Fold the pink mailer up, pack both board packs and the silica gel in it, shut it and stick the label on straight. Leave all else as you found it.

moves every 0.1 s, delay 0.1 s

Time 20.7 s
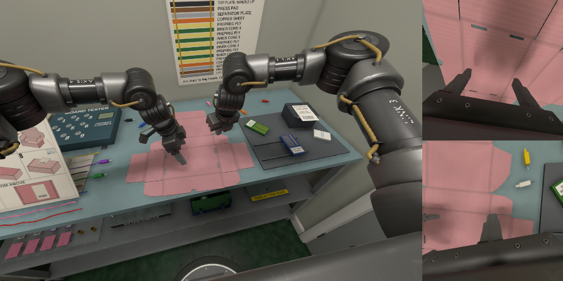C547 R509618371489595530592499539000e574535339 L474623348526597504486500599090e407539313 E490547

R517515518501520503500
R509509510501512501500
R503503504501505500500
R500500500
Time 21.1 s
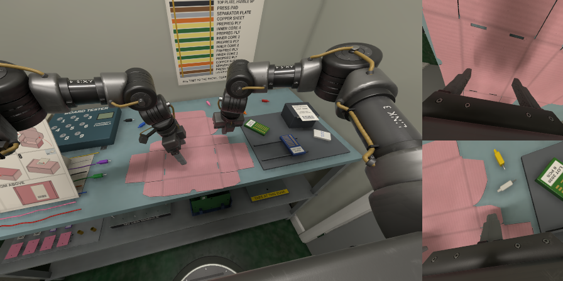C547 R515623377493594533599502514000e575541340 L474623347526597504486500599090e406539313 E490547

hold
hold
hold
R500515500 L500515500
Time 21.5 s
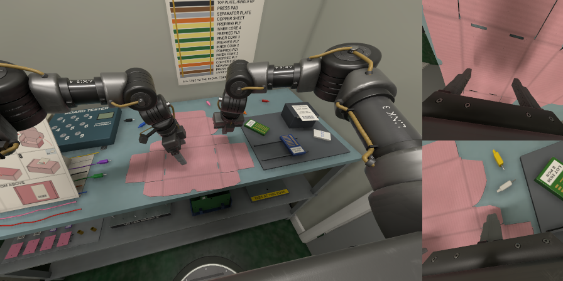C547 R515623377494594533599502514000e575541340 L474623347526597504486500599090e406539313 E490547

R500529500e498516502 L500529499
R500532500 L500532499
R499522501 L499521501
R496510503 L495510504
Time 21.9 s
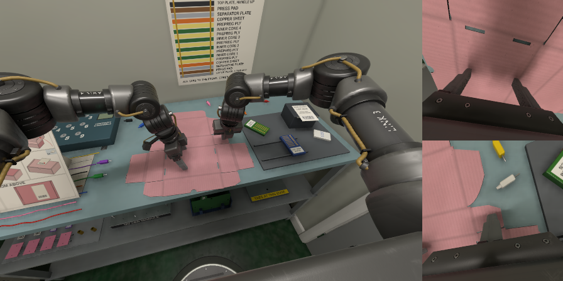C547 R515633377494594533599502515000e574546340 L474633347526597504486500599090e407545313 E490547

R493504505500501500500 L491503507500501500500
R488505509500502500500 L486503512
R485505512 L484503515500502500500
R485505512500502501500 L484503515
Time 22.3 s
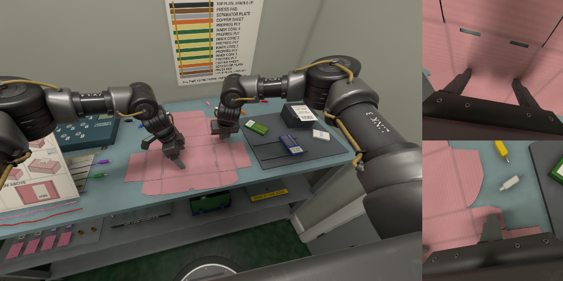C547 R512633380494594534599501513000e570547342 L470633351526597503487500599090e406547314 E490547

R488504510 L486503513500502500500
R492502507 L491503508
R497500504
R502495503500500500500 L498503502
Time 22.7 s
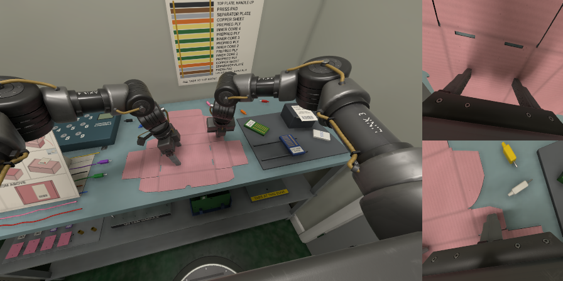C547 R508633382494594534599502511000e566548341 L467633354526596503489500599090e405546314 E490547

R507490503
R508490502
R506494501
hold
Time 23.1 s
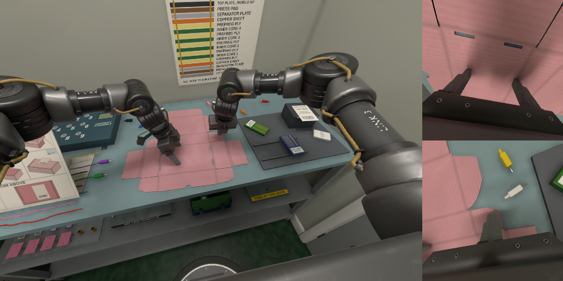C547 R511630383494594534599502512000e569545341 L466633354526596503489500599090e405546313 E490547

R500499501
hold
hold
R514504502500498500500 L499506500
R526508503500497500500 L500509500
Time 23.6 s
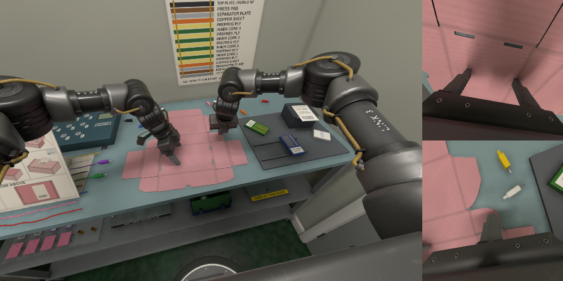C547 R511630383494594534599502512000e569545341 L466633354526596503489500599090e405546313 E490547

R524512503 L500510500
R509512502
R497509501
R493504501
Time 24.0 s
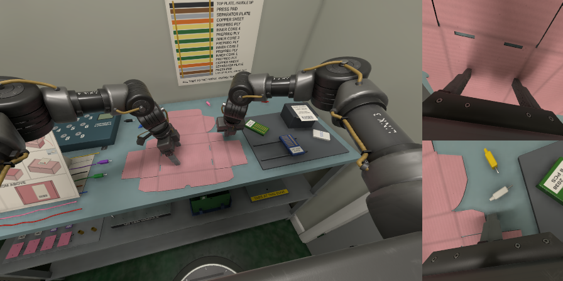C547 R518634384493594534599502514000e576548341 L466634355526597503489500599090e404546314 E490547

R493501501
R494501501
R495497501
R495493501499499501500
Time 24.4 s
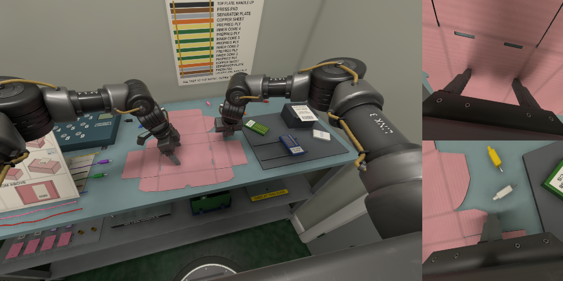C547 R516634384494594534599501514000e574548341 L466634355526597503489500599090e405546314 E490547

R494489501497499508500
R492487500494499515500
R490486500493499519500
R487486499492498519500
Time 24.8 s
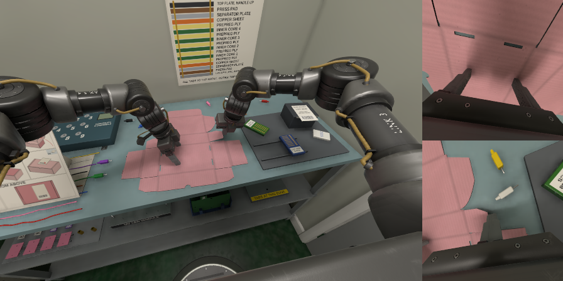C547 R515629383480594528598517514000e582548340 L466634354526597503489500599090e404546314 E490547

R482488499493498518500 L500510500500500500500
R475491498494499516500
R466493496496499510500e493503502
R460495496e478497505
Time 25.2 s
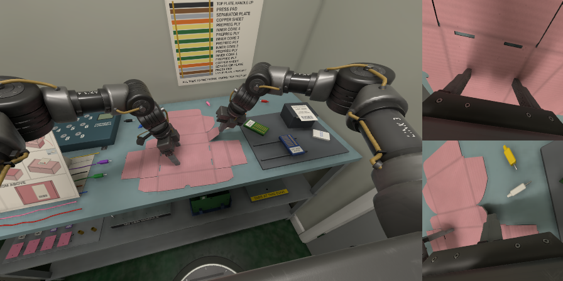C547 R509624383462590521592536514000e587550339 L466634355525597503489500599090e404546314 E490547

R462498496
R467504496
R472511498
R477517498
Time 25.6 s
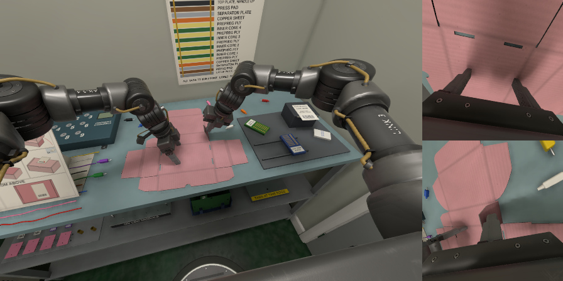C547 R495623380461590520592537514000e578548341 L466632355526597503489500599090e405546314 E490547

R482521499
R488522500
R493519500
R497514501
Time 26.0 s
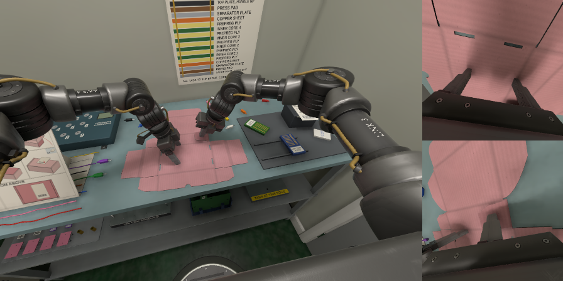C547 R489631380461590520592537514000e570554342 L466633355526597503489500599090e405546314 E490547

R498510501
R500507501
R505494502
R513480504
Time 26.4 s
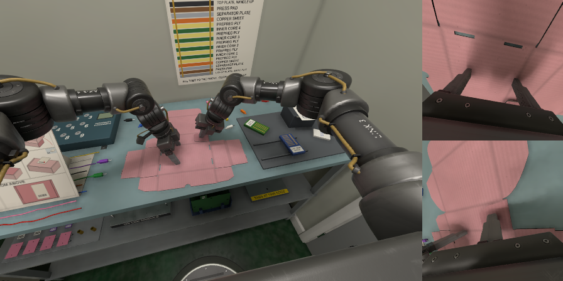C547 R488631380460589521592538514000e570555342 L466633355526597503489500599090e405546314 E490547

R522475508
R527480512
R529491517
R527498517
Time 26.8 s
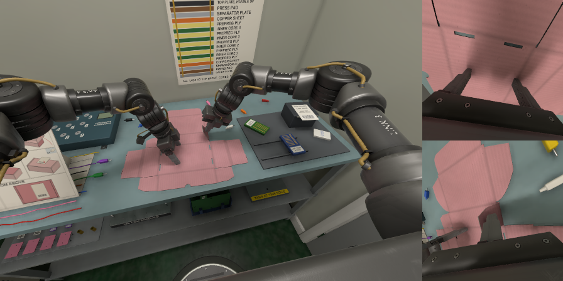C547 R497623382460590520592537514000e576550341 L466632355526597503489500599090e405546314 E490547

R526503495502501495500
R527504469504501490500e521488495
R527503452505500487500
R527503450505500486500
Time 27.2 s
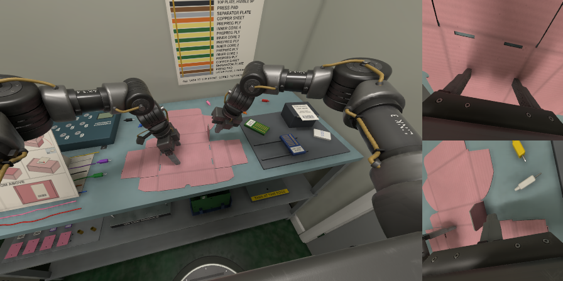C547 R508623377468592524595529514000e584547339 L466633354526597503489500599090e405546314 E490547

R528504450505501486500
R527504450505501486500e494483500
R526505449504501487500e484474501
R522508449503500489500e474468501
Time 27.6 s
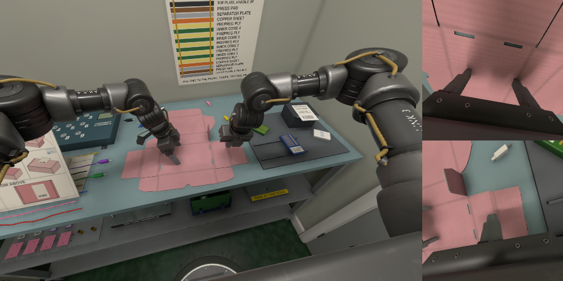C547 R519625357485594531598511515000e587543338 L466633354526597503489500599090e405546314 E490547

R517516450502500493500e470480502
R512522453e469493503
R506521469499501498500
R502516487
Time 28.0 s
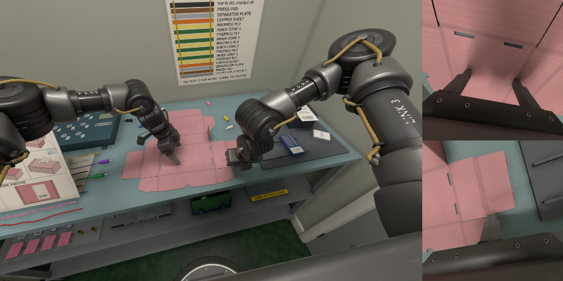C547 R525631337492594534599502515000e577535339 L466633355526597503489500599090e405546314 E490547

R497509499
R494505501
R492502500
R491501500
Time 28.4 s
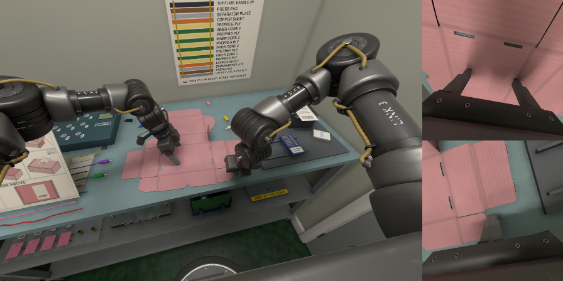C547 R524634336494594534599502514000e572537340 L466633355526597503489500599090e405546314 E490547

R493497501
R495493501499500502500
R494489501497499508500
R492488501495499515500
